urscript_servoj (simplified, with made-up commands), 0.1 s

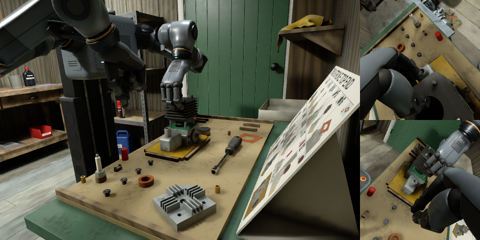R joints 16 63 1 114 106 -97 -55, 465 -289 214, 0 0 -100, -5 100 0, 0, tips 14 38 123, 24 48 124, 6 44 69, -13 42 61. L joints 56 28 -54 111 69 -89 -5, 453 -64 165, -3 30 -95, -3 95 30, 21, tips 17 -29 123, 25 -66 125, 6 -67 124, -14 -65 120. Torso joints 670. Base. Camera 848 -650 301, -53 81 -26, 84 54 -5
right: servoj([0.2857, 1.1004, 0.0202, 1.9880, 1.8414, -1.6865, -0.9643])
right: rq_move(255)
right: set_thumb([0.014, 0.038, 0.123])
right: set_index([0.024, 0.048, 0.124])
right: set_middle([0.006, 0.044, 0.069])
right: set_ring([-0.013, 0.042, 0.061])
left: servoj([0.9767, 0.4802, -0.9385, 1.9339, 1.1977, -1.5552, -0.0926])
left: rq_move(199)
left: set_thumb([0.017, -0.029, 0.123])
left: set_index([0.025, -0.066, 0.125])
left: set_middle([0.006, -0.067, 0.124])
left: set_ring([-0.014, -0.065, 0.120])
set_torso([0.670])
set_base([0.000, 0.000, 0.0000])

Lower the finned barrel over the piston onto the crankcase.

right: servoj([0.2804, 1.1016, 0.0245, 1.9933, 1.8422, -1.6853, -0.9636])
right: set_thumb([0.015, 0.042, 0.122])
right: set_index([0.024, 0.050, 0.124])
left: servoj([0.9712, 0.4733, -0.9611, 1.9245, 1.1796, -1.5497, -0.0922])
left: rq_move(240)
left: set_thumb([0.023, -0.069, 0.103])
left: set_index([0.023, -0.040, 0.114])
left: set_middle([0.006, -0.053, 0.118])
left: set_ring([-0.014, -0.059, 0.119])
set_base([0.000, 0.000, -0.0004])
